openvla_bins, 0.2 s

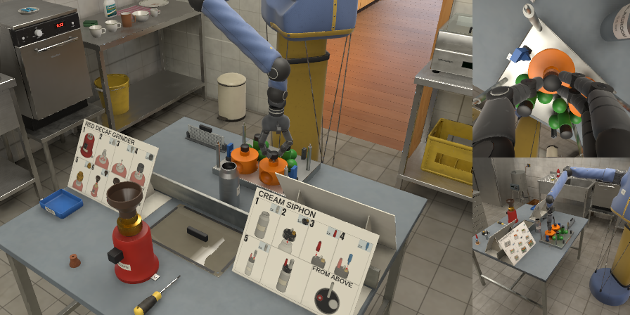R 156 -24 1941, 0 84 54, -100 1 -2, 25, tips 0 -25 176, 15 23 178, -15 22 178. Base. Camera 1192, -1 -84 -54

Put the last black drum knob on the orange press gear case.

128 131 130 128 128 128 16 128 128 128 128 128 128 128 128 128 128 128 128
